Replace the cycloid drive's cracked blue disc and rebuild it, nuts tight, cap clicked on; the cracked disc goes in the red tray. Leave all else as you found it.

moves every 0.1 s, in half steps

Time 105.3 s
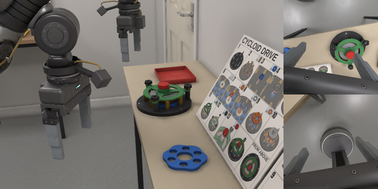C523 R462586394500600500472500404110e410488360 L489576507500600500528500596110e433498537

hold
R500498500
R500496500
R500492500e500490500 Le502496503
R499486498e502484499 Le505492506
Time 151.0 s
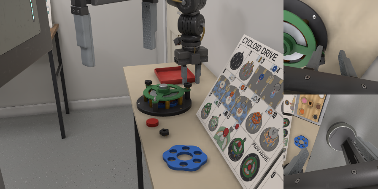C523 R490538375500600500426500432110e456446325 L540614539500600500597499525038e490520566

L480500459
L491502466
L498502481
hold
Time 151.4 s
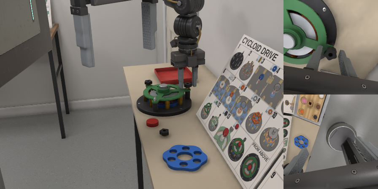C523 R490538375500600500426500432110e456446325 L536614532500600500597500524038e491521565

hold
L498498501
hold
hold
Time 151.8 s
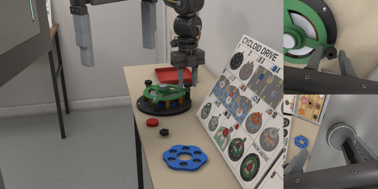C523 R490538375500600500426500432110e456446325 L536614533500600500597500524038e491521565

hold
L500498500
hold
hold
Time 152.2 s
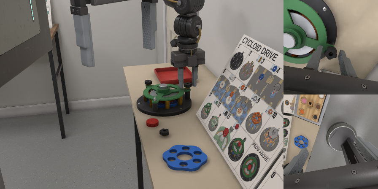C523 R490538375500600500426500432110e456446325 L536614532500600500597500524038e491521565

hold
L500500500500472500500e500498500
L500500500500448500462
L500500500500460500500
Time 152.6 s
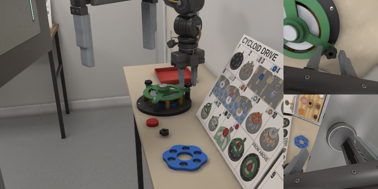C523 R490538375500600500426500432110e456446325 L536614532500600500589500545037e491521565

L500500500500484500500
hold
hold
hold
L500500500500492500500
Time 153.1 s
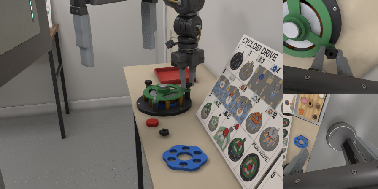C523 R490538375500600500426500432110e456446325 L536614532500600500588500548027e491521565

L500500500500454500500
L500500500500412500500
L500500500500390500500e500506500
L502500499500394500500
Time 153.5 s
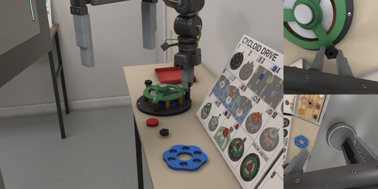C523 R490538375500600500426500432110e456446325 L536614532500600500551500586027e491523565

L500498500500430500500
L500494500e498494501
Le498490501
hold
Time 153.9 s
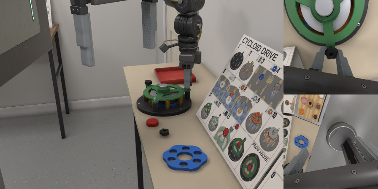C523 R490538375500600500426500432110e456445325 L536613532500600500523500597027e491522565

hold
hold
R500500500 L500488497500516500500
L498476491500532500500e504478499
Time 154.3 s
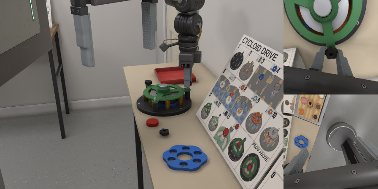C523 R490538375500600500426500432110e456446325 L536612532500600500530500595027e491522565

L489474470500540500500e512468493
L481480444500540500500e516474485
L474492419500540500500
L469508407500540500500
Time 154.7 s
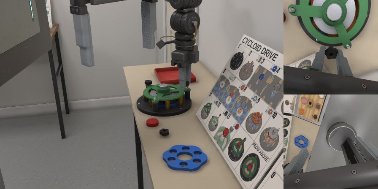C523 R490538375500600500426500432110e456445325 L531609519500600500556500583027e494517562

L467518401501540502500
L467520401500540500500
L468530403498540501500
L472542410498540501500e540524438
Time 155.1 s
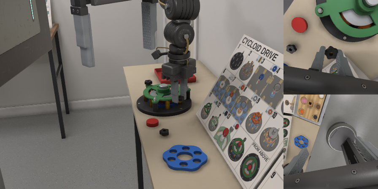C523 R490538375500600500426500432110e456446325 L524615499500600500578500562027e502521551

L477556429500540500500
L484562454500538500500
L491558476500538500500
L497542493499536498500
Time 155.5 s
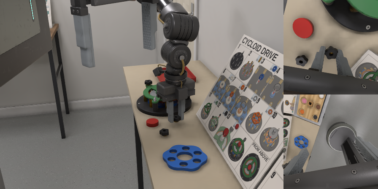C523 R490538375500600500426500432110e456446325 L521627490500600501593500538027e507528541

L500522500499524498500
hold
L500502500
hold
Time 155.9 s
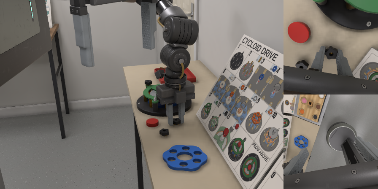C523 R490538375500600500426500432110e456446325 L521628490500600500595500531027e507530541

L500502500500500500516
hold
hold
hold
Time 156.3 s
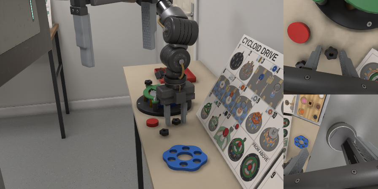C523 R490538375500600500426500432110e456446325 L521629490500600500595500531043e507530541

hold
hold
L499496498500502500500
L500480500500516500500
L498460501500530500500
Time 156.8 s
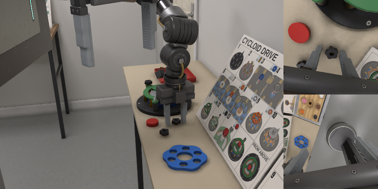C523 R490538375500600500426500432110e456446325 L521627490500600500596500526043e507529541

L496436511500538500500
L490422523500540500500
L480426549500540500500
L470440575501540502500e458450569
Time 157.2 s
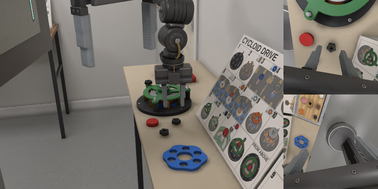C523 R490538375500600500426500432110e456446325 L520614493501600500600499502043e504519548

L464464593501540502500e444464581
L462480600500540503500e432478588
L460490601498540501500
L461490602500540500500
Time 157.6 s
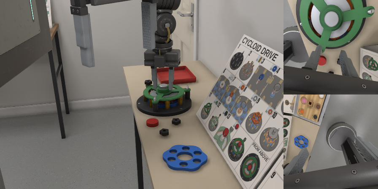C523 R490538375500600500426500432110e456446325 L512607515500600500595500469043e490513566

L460492604500540500500
L459492602501540502500
L462500597503540500500
L466508589502540499500
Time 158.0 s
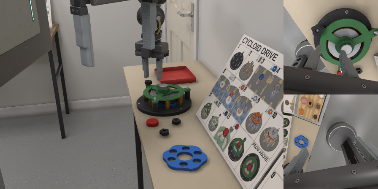C523 R490538375500600500426500432110e456446325 L504606537500600500582500443043e471514581

L474518564500540500500
L484524538500544500500
L494518518501564502500e491502505
L498508504501586502500e502496499
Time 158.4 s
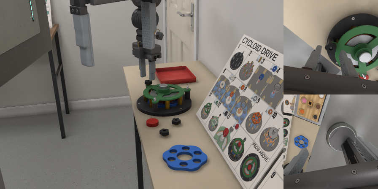C523 R490538375500600500426500432110e456446325 L500610547500600500556500417043e462515586

L502500499500598500500e502494499
L502498499500602500500
L500498500500602500500
L500500500500602500500
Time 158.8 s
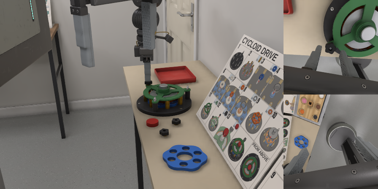C523 R490538375500600500426500432110e456446325 L500610547500600500487500401043e462515586

L500500500500600500500
L500500500500600500500
L500500500500602500500e501496502
L500500500500594500500
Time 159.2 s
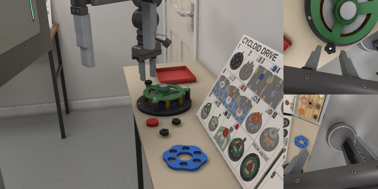C523 R490538375500600500426500432110e456446325 L500610547500600501430500428043e462515586

L500498500500560500500
L499500498
hold
hold
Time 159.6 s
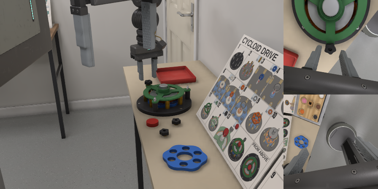C523 R490538375500600500426500432110e456446325 L500610547500600501409500457043e463515586

L500512500
L500526500
L500528500
L502522499499500498500
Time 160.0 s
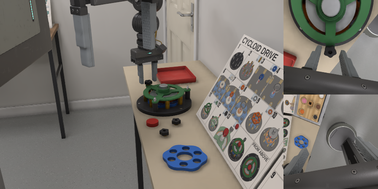C523 R490538375500600500426500432110e456446325 L500614547500600501410500457043e464516585

L500512500
hold
hold
L500498500500500500460
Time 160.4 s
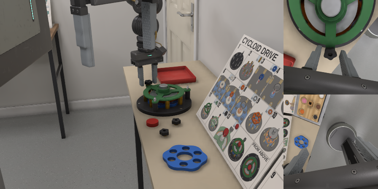C523 R490538375500600500426500432110e456446325 L500615547500600500410500457043e464517585

L500500500500500500460
L500500500500500500460
hold
L500500500500500500473
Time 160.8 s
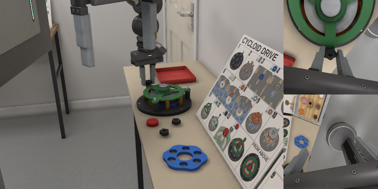C523 R490538375500600500426500432110e456446325 L500615547500600500410500457027e464517585

hold
L500500500500492500500
L500500500500454500500
L500498500500410500500e504496499
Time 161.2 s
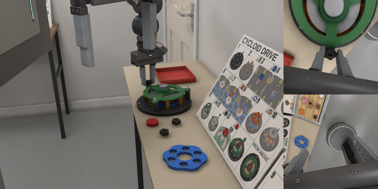C523 R490538375500600500426500432110e456446325 L500615547500600500416500446026e464517585

L500498500500388500500
L500498500500384500500
L500498500500384500500
L500498500500386500500
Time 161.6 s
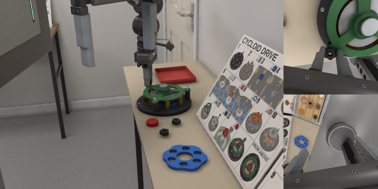C523 R490538375500600500426500432110e456446325 L501615547500600500482500402026e464517585

L500498500500386500500e498500501
L500498500500392500512
L500500500500430500500
hold
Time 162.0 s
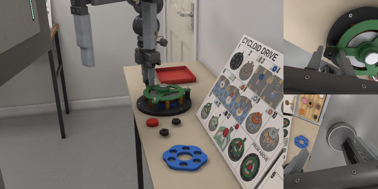C523 R490538375500600500426500432110e456445325 L501615547500600500550500414038e464517585

L500500500500496500500
L500498503
L508498517
L515498532
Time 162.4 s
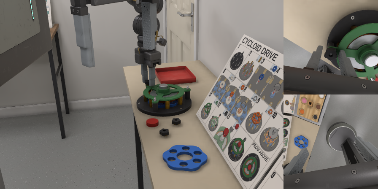C523 R490538375500600500426500432110e456446325 L501615548500600500552500415038e463517585

L507498538
L497500538
L480500536
L468500528
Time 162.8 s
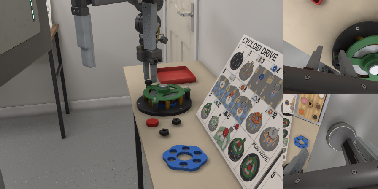C523 R490538375500600500426500432110e456446325 L503615555500600500552500415039e458517587

L463498509
L460498488
L463498476
L469498471
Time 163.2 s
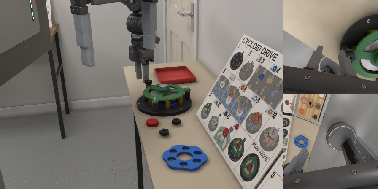C523 R490538375500600500426500432110e456446325 L495615556500600500552500415038e453517589

L485500468
L501500463
L518500465
Re498500501 L529500472e540494486
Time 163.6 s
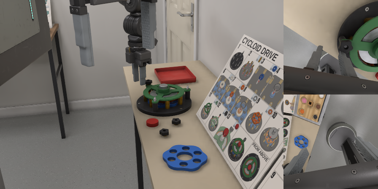C523 R490538375500600500426500432110e456446325 L493615549500600500552500415038e457518588

L537500491
L543498509
L540500524
L532500528
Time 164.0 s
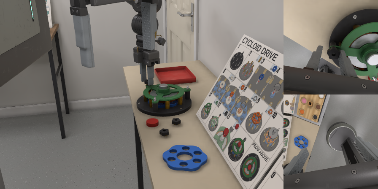C523 R490538375500600500426500432110e456445325 L501615549500600500552500414039e462517586

L515500532
L499498537
L480500536
L468500528
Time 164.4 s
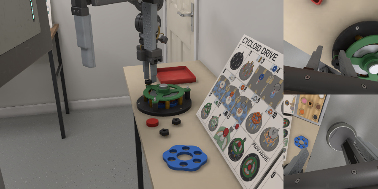C523 R490538375500600500426500432110e456445325 L502615556500600500552500415039e458517587

L463500509
L458500490
L463498476
L469498471
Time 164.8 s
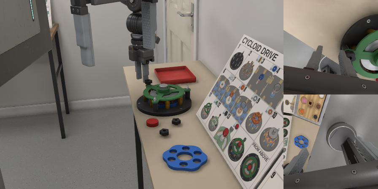C523 R490538375500600500426500432110e456446326 L495615556500600500552500415038e453517589

L485500468
L501500463
L518500465
L529498472
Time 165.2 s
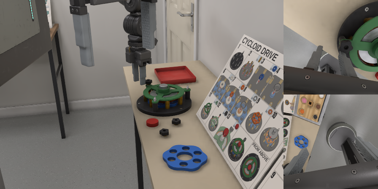C523 R490538375500600500426500432110e456445326 L493615549500600500552500415038e457517588

L537498491
L543498509
L540500524
L532500528e504494499
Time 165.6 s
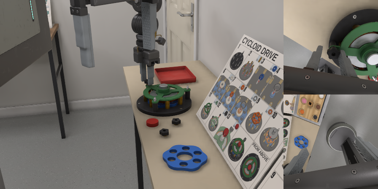C523 R490538375500600500426500432110e456445325 L501615549500600500552500414039e462517586

L515500532e497492502
L499498537
L480500536
L468500528
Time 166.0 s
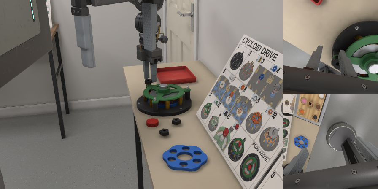C523 R490538375500600500426500432110e456446325 L503614555500600500552500414039e459516587

L463500509
L458500490
L460500476
L468498472
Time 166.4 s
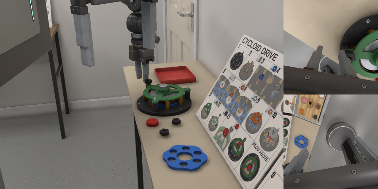C523 R490538376500600500426500432110e456446326 L495615556500600500552500415038e453517589

L484498467
L501500463
L518500465
L530500473
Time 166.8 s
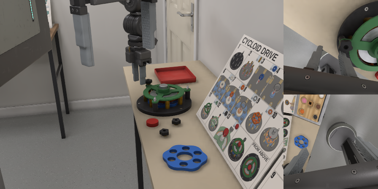C523 R490538375500600500426500432110e456446326 L492614550500600500552500415038e457517588

L537498491
L542498510
L540498524
L532500528
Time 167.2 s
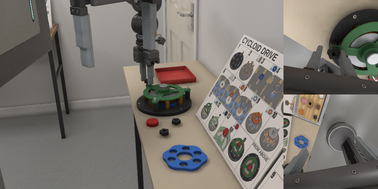C523 R490538375500600500426500432110e456446326 L500614549500600500552500414039e462517586

L516500533
L497500538
L480500536
L468500528
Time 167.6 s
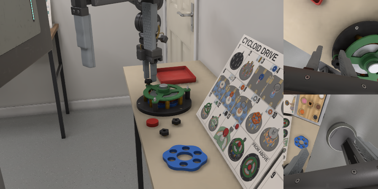C523 R490538375500600500426500432110e456446325 L502614556500600500552500415039e458517587

L463500509
L458500490
L460500476
L468498472
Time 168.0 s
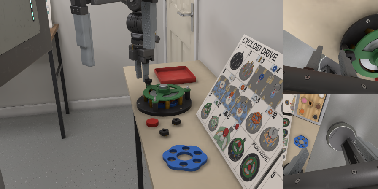C523 R490538375500600500426500432110e456446326 L494614555500600500552500415038e453517589

L485498468
L503500465
L518500465e540492489
L530500471
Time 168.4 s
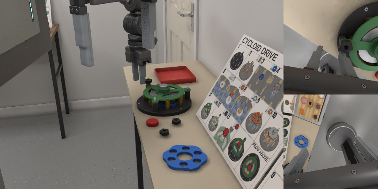C523 R490538375500600500426500432110e456446326 L493614549500600500552500415038e457517588

L542500485
L546500497
L528500503
L510500503
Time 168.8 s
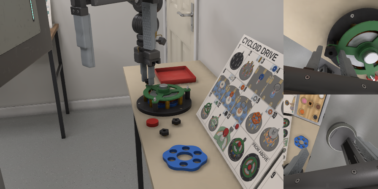C523 R490538375500600500426500432110e456446326 L500614547500600500552500414038e463516585

hold
hold
hold
hold
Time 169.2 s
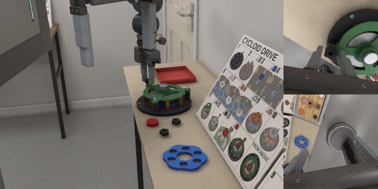C523 R490538375500600500426500432110e456446326 L501614547500600500552500414038e463516585

L500502500
hold
hold
L500500500
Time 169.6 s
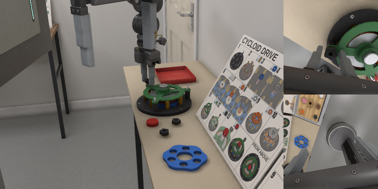C523 R490538375500600500426500432110e456446326 L501614547500600500552500414038e463516585

hold
hold
L500500500500500500462
hold
hold
